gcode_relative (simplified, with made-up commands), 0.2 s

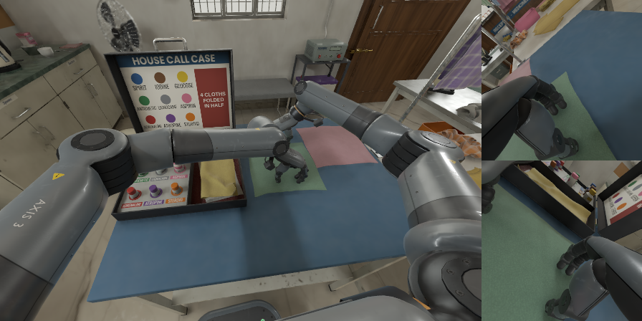R 647 -274 17, 0 0 -100, 12 99 0, 52, tips 16 12 123, 27 81 125, 6 81 124, -13 40 67. L 471 -255 17, -1 0 -100, 11 99 0, 51, tips 17 -12 124, 27 -80 124, 6 -80 124, -13 -40 66. Base. Head -11 46. Camera 128 -16 501, 68 -14 -72, -20 -98 0

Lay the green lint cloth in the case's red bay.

T1 G91 G1 X0.0 Y0.0 Z0.0 A0.0 B0.0 C0.0 S50.8
T1 M100 (thumb) -0.1 1.5 0.3
T1 M100 (index) 0.1 -1.6 0.0
T1 M100 (middle) 0.0 -1.1 -0.1
T2 G91 G1 X0.1 Y-0.1 Z-0.7 A0.0 B0.0 C0.0 S50.7
T2 M100 (thumb) 0.0 -2.0 0.0
T2 M100 (middle) 0.0 0.2 0.0
